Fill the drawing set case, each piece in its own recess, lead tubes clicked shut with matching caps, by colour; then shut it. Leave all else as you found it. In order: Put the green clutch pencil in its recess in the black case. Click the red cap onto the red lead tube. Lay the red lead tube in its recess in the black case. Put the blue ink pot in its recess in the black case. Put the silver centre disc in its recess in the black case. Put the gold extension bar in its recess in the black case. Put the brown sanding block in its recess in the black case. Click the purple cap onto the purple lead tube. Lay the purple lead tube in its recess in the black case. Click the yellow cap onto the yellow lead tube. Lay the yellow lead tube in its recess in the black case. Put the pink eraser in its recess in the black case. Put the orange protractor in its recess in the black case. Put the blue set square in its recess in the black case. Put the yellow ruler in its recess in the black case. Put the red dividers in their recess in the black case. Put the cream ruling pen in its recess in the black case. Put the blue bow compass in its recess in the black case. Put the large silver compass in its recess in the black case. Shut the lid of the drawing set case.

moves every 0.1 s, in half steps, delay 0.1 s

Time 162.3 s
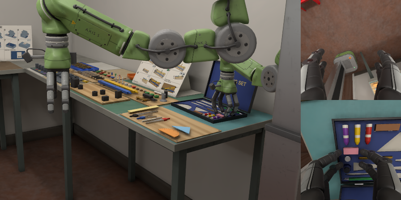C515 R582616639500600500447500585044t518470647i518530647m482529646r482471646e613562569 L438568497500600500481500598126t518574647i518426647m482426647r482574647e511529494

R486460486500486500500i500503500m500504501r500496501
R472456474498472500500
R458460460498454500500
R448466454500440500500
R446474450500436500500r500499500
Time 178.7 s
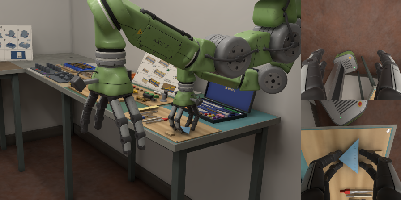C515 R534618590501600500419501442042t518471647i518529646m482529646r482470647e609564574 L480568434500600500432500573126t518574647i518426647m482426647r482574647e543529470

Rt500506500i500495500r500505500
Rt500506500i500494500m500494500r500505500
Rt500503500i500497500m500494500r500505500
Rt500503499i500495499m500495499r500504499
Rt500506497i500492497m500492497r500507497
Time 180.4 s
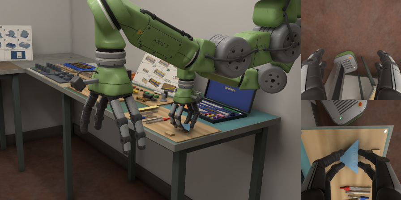C515 R534614591501600500420500440031t519477647i518524646m482525646r482476647e608563574 L480568434500600500432500573126t518574647i518426647m482426647r482574647e543529470

R516484544500450500500
R518496550500438500500
R518498552500430500500
R520500554500428500500
R520502554500428500500
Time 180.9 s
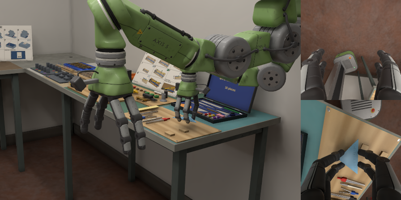C515 R538611602500600500453500412031t519477647i518524646m482525646r482476647e608562575 L480568434500600500432500573126t518574647i518426647m482426647r482574647e543529470

R518502556502428500500
R518502556502426500500
R520502554502426500500
R520500554502428500500
R520502554500428500500
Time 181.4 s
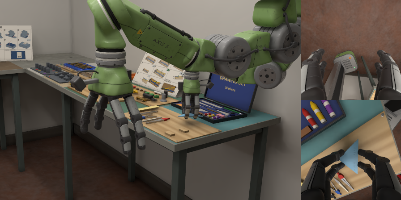C515 R542611616500600500515500401031t519477647i518524646m482525646r482476647e607560576 L480568434500600500432500573126t518574647i518426647m482426647r482574647e543529470

R518502554500428500500
R518500554502426500500
R518500554502426500500
R518500554500428500500
R518502554500428500500
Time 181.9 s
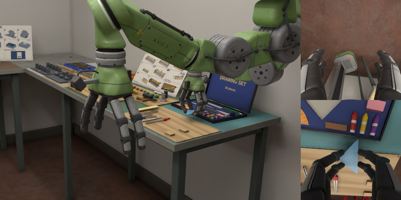C515 R547612629500600500571500430031t519477647i518524646m482525646r482476647e604558579 L480568434500600500432500573126t518574647i518426647m482426647r482574647e543529470

R518500556502428500500
R520502554502428500500
R520500554502428500500
R520502552500428500500
R518502552500430500500
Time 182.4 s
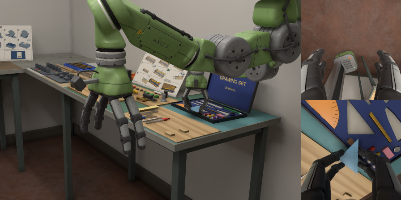C515 R551613643500600500599500486031t519477647i518524646m482525646r482476647e601556585 L480568434500600500432500573126t518574647i518426647m482426647r482574647e543529470

R516500550500436502500
R514502542502444500500
R514502536502450500500
R512502532500460500500
R510502530500470500500
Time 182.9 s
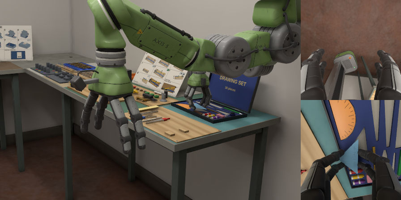C515 R555613655500600500592500539031t519477647i518524646m482525646r482476647e598553592 L480567434500600500432500573126t518574647i518426647m482426647r482574647e543529470

R508508522500482500500
R506510514502490500500
Ri501494499m501494499r501507498
R502502500
hold
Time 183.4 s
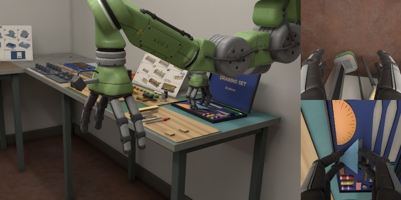C515 R556615660501600500585500553031t519477647i518524646m482525646r482476647e597553595 L480567434500600500432500573126t518574647i518426647m482426647r482574647e543529470

hold
R508500504
R516502508
R518504510
R514502508
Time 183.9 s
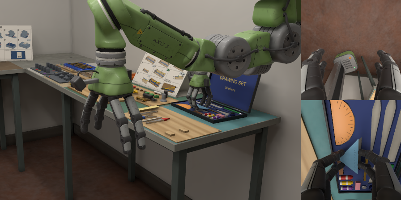C515 R558616661500600500585499553031t519478647i518525647m482525647r482476646e598553595 L480568434500600500432500573126t518574647i518426647m482426647r482574647e543529470

R508502504
R504502502i501492498m501493498r501506498
hold
R502500500t500504499i501494499m501495499r501505499
Rt500501500i500498500m500498500r500502500
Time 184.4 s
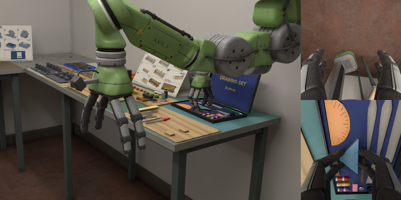C515 R559616662500600500585499553031t519477647i518525647m482525647r482476646e598553595 L480567434500600500432500573126t518574647i518426647m482426647r482574647e543529470

Rt500499500i500501500m500501500r500499500
R502500500t500499500i500501500m500502500r500499500
Rt500498500i500502500m500502500r500498500
Rt500498500i500503500m500503500r500498500
Rt500496500i500503500m500503500r500496500
Rt500496500m500501500r500497500
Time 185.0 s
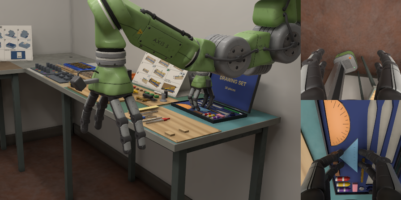C515 R559617662501600500585499553037t519475647i518528647m482528647r482473646e598553595 L480567434500600500432500573126t518574647i518426647m482426647r482574647e543529470

Ri500500499r500499500
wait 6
Rt500502499i500499500m500499499
Rt500505499i500495500m500493499r500506499
R500500498t500503500i500499501m500497500r500502500
Rt500501500i500498500m500498500r500502500
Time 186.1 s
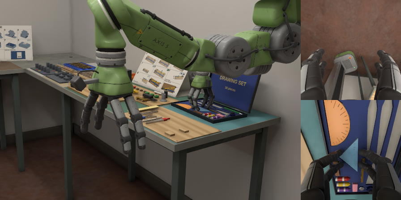C515 R559617662501600500585499553036t519474646i518526646m482526646r482474646e598553595 L480567434500600500432500573126t518574647i518426647m482426647r482574647e543529470

Rt500505499i500494499m500494499r500506499
Rt500502500i500497500m500498500r500502500
R502500500t500505499i500493499m500494499r500506499
Rt500498501i500502501m500503501r500498501
hold
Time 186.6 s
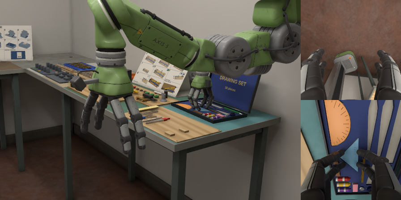C515 R559617662501600500585499553027t519478646i518521646m482521646r482478646e598553595 L480567434500600500432500573126t518574647i518426647m482426647r482574647e543529470

R500500498
R498500498
R498500498
R498500498
Rr500499500
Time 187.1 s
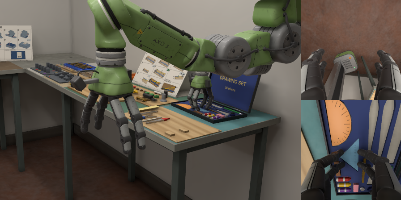C515 R559617661501600500585499553033t519476647i518524647m482525647r482476647e598553595 L480567434500600500432500573126t518574647i518426647m482426647r482574647e543529470

R502498498
R502494500
R502492500
hold
hold
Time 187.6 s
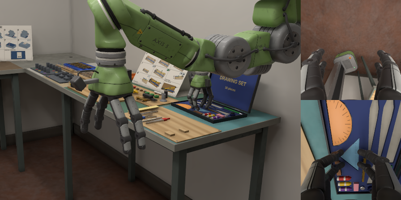C515 R559616661500600500585499553033t519476647i518525647m482525647r482476647e598553595 L480567434500600500432500573126t518574647i518426647m482426647r482574647e543529470

R502498500
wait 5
R500484500
R494470500500504502500t500501500i500499500m500499500r500501500
R472464500500518502500
R448468498500536500500
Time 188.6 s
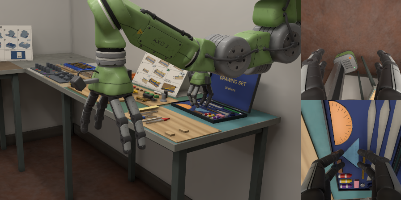C515 R558612661500600500586500551032t519476647i518524647m482524647r482476647e598552595 L480567434500600500432500573126t518574647i518426647m482426647r482574647e543529470

R426478501498556500500
R414492499498568500500
R410500499500574500500
R410500499500576500500
R412498499500576502500
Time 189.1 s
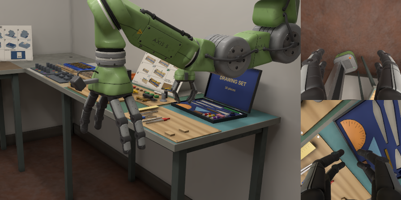C515 R537609661501600500600499500031t519477647i518524647m482524647r482476647e588550602 L480568434500600500432500573126t518574647i518426647m482426647r482574647e543529470

R412498499500576502500
R414500499502574502500
R418500501502570502500
R428502501500562502500
R438502500500554502500
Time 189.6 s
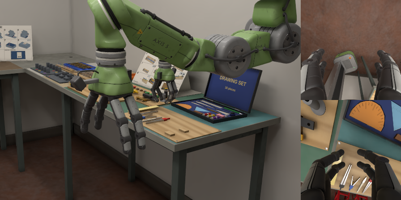C515 R515609661501600500580499440031t519477647i518524647m482524647r482476647e573545609 L480567434500600500432500573126t518574647i518426647m482426647r482574647e543529470

R450504498500542502500
R458506498500530502500
R474510500502516502500
R486512500
R498510498500502500500
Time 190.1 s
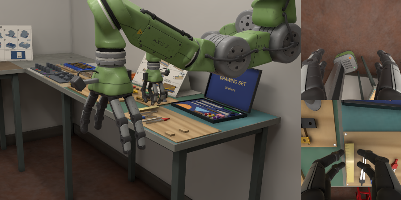C515 R504612661500600500560500420031t519477647i518524647m482524647r482476647e563538613 L480568434500600500432500573126t518574647i518426647m482426647r482574647e543529470

hold
hold
hold
R502498500
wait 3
R500508500
R498516502
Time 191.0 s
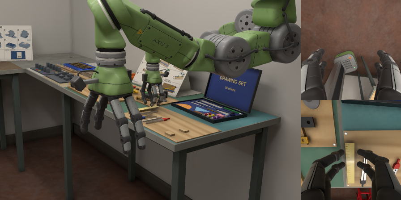C515 R503612661500600500560500420031t519477647i518524647m482524647r482476647e562537613 L480568434500600500432500573126t518574647i518426647m482426647r482574647e543529470

R498522502
R498518502
R502514500
R502508498
hold
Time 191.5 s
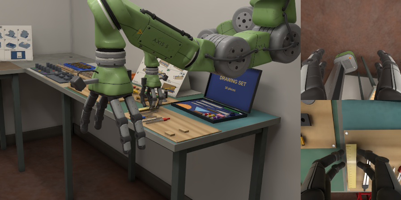C515 R502617662501600500560499420031t519477647i518524647m482524647r482476647e561536615 L480568434500600500432500573126t518574647i518426647m482426647r482574647e543529470

R502500500
hold
Rt500506500i500494500m500495500r500505500
hold
Rt500506500i500494500m500495500r500505500
Rt500501500i500499500m500494500r500505500
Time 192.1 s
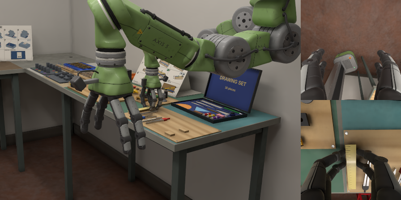C515 R502618662500600500560500420024t519480647i518520647m482521647r482479647e560536615 L480568434500600500432500573126t518574647i518426647m482426647r482574647e543529470

Rt500503499i500495498m500496499r500503499
Rt500506497i500491496m500492497r500507497
Ri500491497m500493497
Ri500492498
Ri500493498
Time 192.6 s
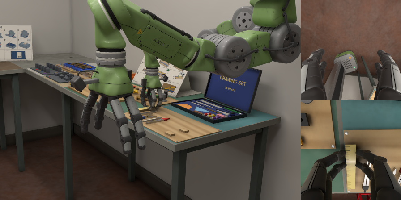C515 R502618662500600500560500420022t519481647i518519646m482519647r482481646e560536615 L480568434500600500432500573126t518574647i518426647m482426647r482574647e543529470

Rt500505499
hold
R502496498
R502494498
R502490500
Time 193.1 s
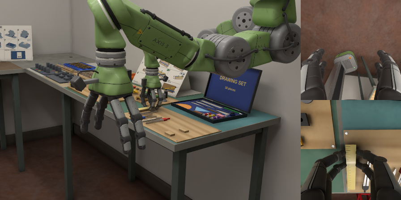C515 R502618662500600500560500420022t519481647i518519647m482519647r482481646e560536615 L480567434500600500432500573126t518574647i518426647m482426647r482574647e543529470

R504484500
R508476502500498502500
R518468506500494500500
R536468518500482498500
R562476532500462494500
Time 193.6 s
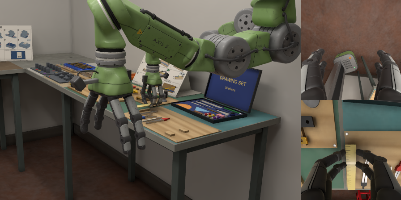C515 R504613662500600500561500421022t519481647i518519647m482519647r482481646e563538614 L480568434500600500432500573126t518574647i518426647m482426647r482574647e543529470

R586488541500444492500
R600494547502434490500
R606498551502430490500
R606498551504428490500
R606498551504428490500
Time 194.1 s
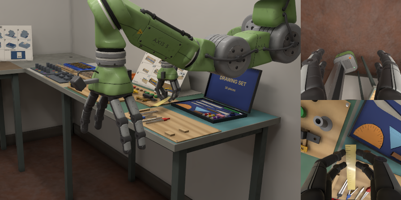C515 R524610673506600502590496457022t519481647i518519647m482519647r482481646e573542615 L480567434500600500432500573126t518574647i518426647m482426647r482574647e543529470

R606498549506428490500
R602498549506430492500
R598498547508434494500
R588498543508440496500
R580500537508446496500
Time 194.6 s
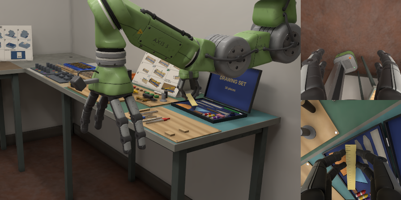C515 R551610686508599512598490517022t519481647i518519647m482519647r482481646e586546613 L480567434500600500432500573126t518574647i518426647m482426647r482574647e543529470

R566500531506456496500
R554502526504468496500
R538504518502480498500
R524510510502490500500
R512508504502496500500
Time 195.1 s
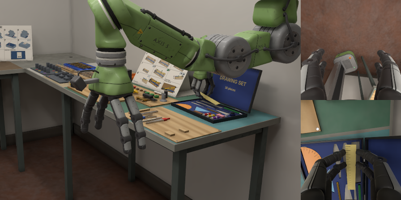C515 R566610694505598518586487549022t519481647i518519647m482519647r482481646e594548612 L480567434500600500432500573126t518574647i518426647m482426647r482574647e543529470

hold
hold
hold
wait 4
R508502504
R514504510500498500500
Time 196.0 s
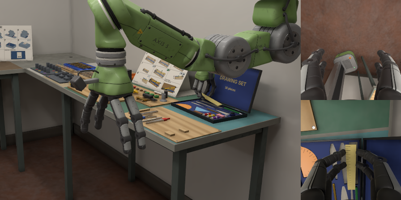C515 R568612695505598519585486551022t519481647i518519647m482519647r482481646e595548611 L480567434500600500432500573126t518574647i518426647m482426647r482574647e543529470

R514506512
R510508510
R508508504
R506508498
R504506496
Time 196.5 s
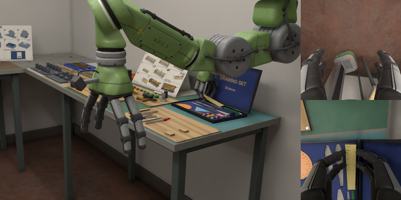C515 R570614697505598519585486551022t519481647i518519647m482519647r482481646e595548613 L480567434500600500432500573126t518574647i518426647m482426647r482574647e543529470

R502504496i500494498m500495498r500504499
Rt500501500i500498500m500498500r500501500
Rt500499500i500501500m500501500r500499500
Rt500499500r500499500
Rt500498500i500502500m500502500r500498500
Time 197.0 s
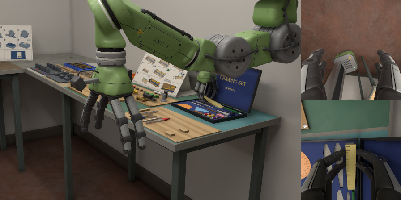C515 R570615696505598519585486551024t519481647i518520647m482520647r482480646e596549613 L480567434500600500432500573126t518574647i518426647m482426647r482574647e543529470

Rt500497500i500503500m500503500r500498500
Rr500498500
Rr500499500
hold
hold
R498488494
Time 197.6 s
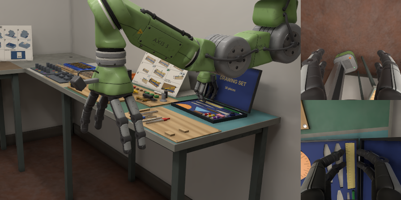C515 R570615696505598519585486551030t519477647i518524647m482523647r482478647e596548613 L480567434500600500432500573126t518574647i518426647m482426647r482574647e543529470

R492478486500504500500i500499500
R478476466498516502500
R462482446496530502500
R449488432494540502500
R443490426494544502500
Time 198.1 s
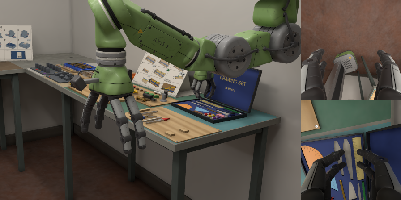C515 R565611688506598517591488539030t519477647i518523647m482523647r482478647e595549609 L480567434500600500432500573126t518574647i518426647m482426647r482574647e543529470

R447494428494542502500
R456494438494536502500
R466496452496528502500
R474496462496522502500
R482498472498514502500
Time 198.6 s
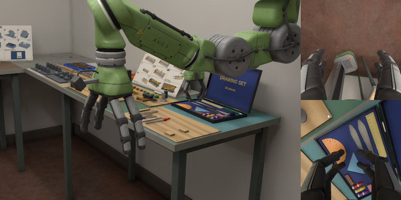C515 R553609673509599511599490509030t519477647i518523647m482523647r482478647e591550603 L480568434500600500432500573126t518574647i518426647m482426647r482574647e543529470

R490498482498508502500
R496498492
hold
hold
R502500500
Ri500501500r500499500
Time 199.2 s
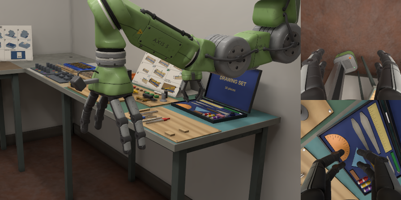C515 R550609670509599509600491504030t519477647i518523647m482523647r482478647e590550602 L480567434500600500432500573126t518574647i518426647m482426647r482574647e543529470

Rt500493502i500508502m500507502r500492502
Rt500476504i500524504m500523504r500476504
Rt500463502i500540502m500540502r500460502
Rt500459498i500543498m500543498r500457498
Ri500531495m500531495r500469496
Rt500484496i500516496m500516496
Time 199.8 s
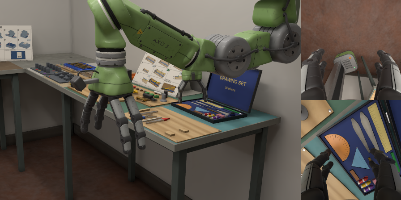C515 R550609670509599509600491504112t519436649i518564650m482564650r482436649e590550602 L480567434500600500432500573126t518574647i518426647m482426647r482574647e543529470

hold
hold
hold
R502492500
R502484498t500506500i500497500m500497500r500502500
